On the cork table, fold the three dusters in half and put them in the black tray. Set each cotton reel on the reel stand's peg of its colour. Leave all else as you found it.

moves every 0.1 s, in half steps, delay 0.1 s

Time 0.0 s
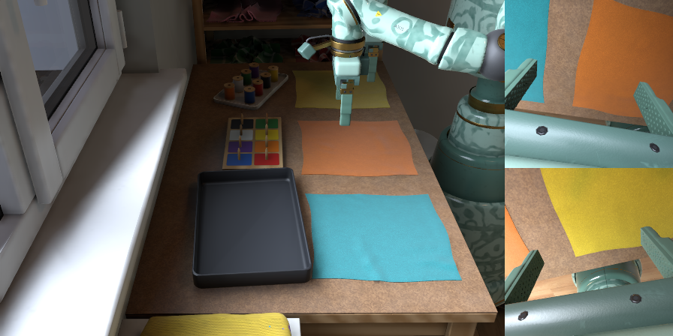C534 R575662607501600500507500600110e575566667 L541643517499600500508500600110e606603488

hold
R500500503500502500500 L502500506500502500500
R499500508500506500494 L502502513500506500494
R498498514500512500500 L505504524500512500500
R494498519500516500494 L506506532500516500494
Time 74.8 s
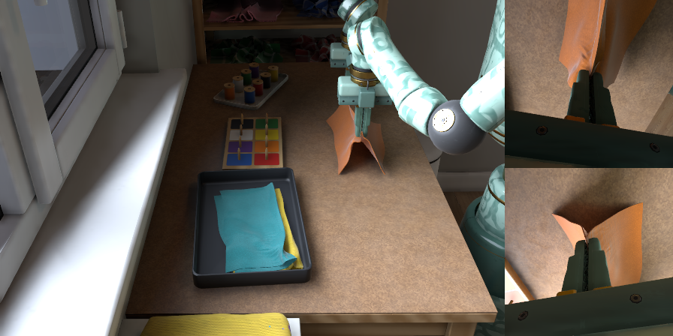C534 R556661571500600500600501493002e589565622 L553659520499600500600501493003e578621454

R498458497 L496458495500502500500e463466487
R495458494 L491460491
R491458487500502503500 L485458486500502500500
R485460479 L479460478501502502500e467464475
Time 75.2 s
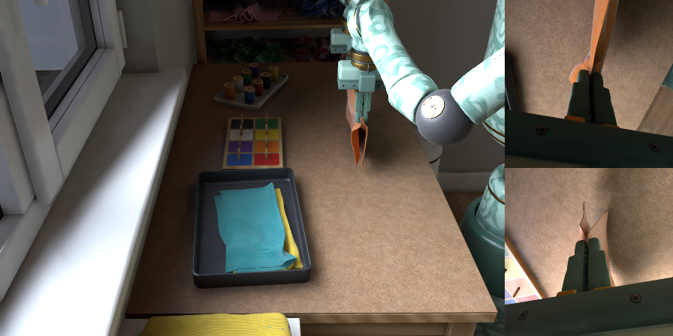C534 R556652571500600500600500493002e590560623 L552650519499600500600501492003e571614452

R481462474500504503500e485476483 L474462474500502503500e465460469
R479464471 L472468471500504503500e473466470
R478470469500504503500 L470472470
R476476470501504504500 L470478470500502503500
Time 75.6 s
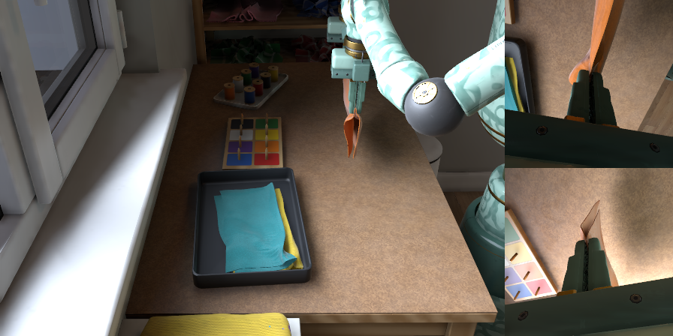C534 R552644566498600500600502491002e587555620 L547642514497600500599503490003e565607446

R476482470501504504500 L472484471501504504500
R476486468501504504500 L469488471501504504500
R475486466501504504500 L468488469501504504500
R475490469501504504500 L470490470
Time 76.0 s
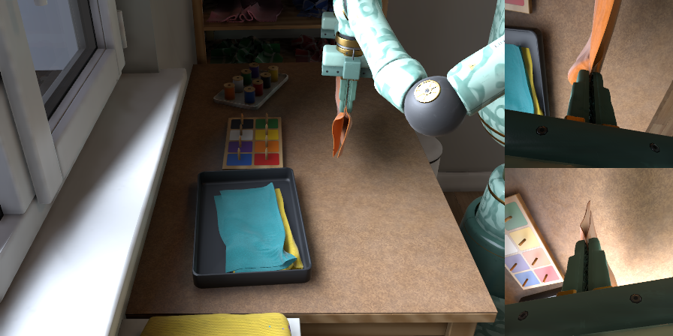C534 R547640559495600501599505488002e583553615 L540638508495600501599505488003e563604441

R477492472501502504500 L474492474501502504500
R481494474501502504500 L476496478501502504500
R485496479 L480498480500504503500e507508490
R488498484500502503500 L485498483500502503500
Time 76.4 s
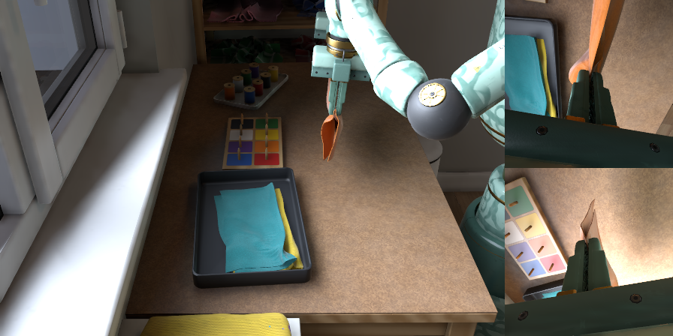C534 R542638553492600501599508486002e579553610 L534637502492600501599508486003e564604437

R492498489 L492498489
R495500494 L495498494
hold
L500500500
